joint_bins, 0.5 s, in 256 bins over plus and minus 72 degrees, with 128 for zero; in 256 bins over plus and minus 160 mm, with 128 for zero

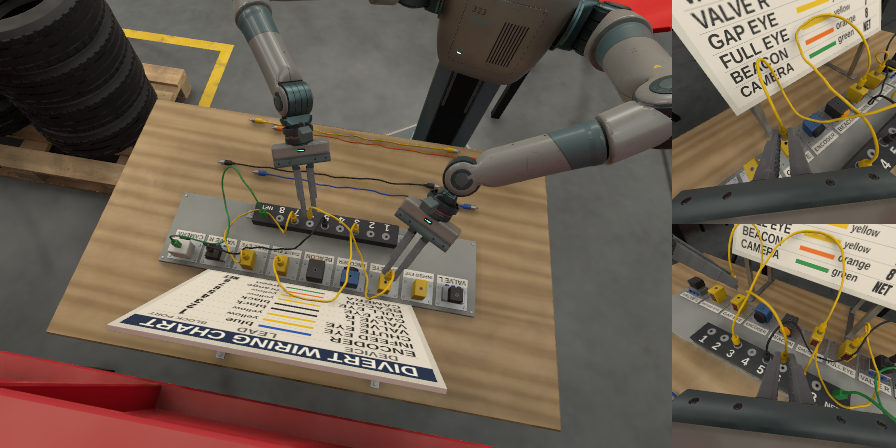R joints 104 59 -110 108 -103 38 26, 719 -277 958, 60 37 -71, 52 -85 0, 13. L joints 114 9 -125 90 -116 41 82, 796 -42 975, 67 -22 -71, -32 -95 0, 13. Torso joints 632. Base. Camera 1068 -90 1773, -38 -13 -92, -37 93 2

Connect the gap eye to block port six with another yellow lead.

123 128 128 127 122 124 130 0 124 128 127 128 120 128 134 0 128 128 128 128
